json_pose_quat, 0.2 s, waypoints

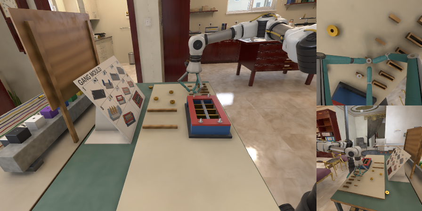R 325 -608 11, 4 -1 -100, -98 21 -5, 20, tips 0 -16 167, 14 8 167, -14 9 167. Base. Camera 605 230 417, -8 -88 -47, -99 12 -6
{"arm": {"position": [0.325, -0.608, 0.011], "rotation": [0.014, -0.628, 0.778, -0.018], "gripper": 0.020, "thumb": [0.000, -0.016, 0.167], "index": [0.014, 0.008, 0.167], "middle": [-0.014, 0.009, 0.167]}, "base": [0.000, 0.000, 0.000]}

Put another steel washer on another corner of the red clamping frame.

{"arm": {"position": [0.325, -0.609, 0.003], "index": [0.015, 0.008, 0.167], "middle": [-0.014, 0.008, 0.168]}}
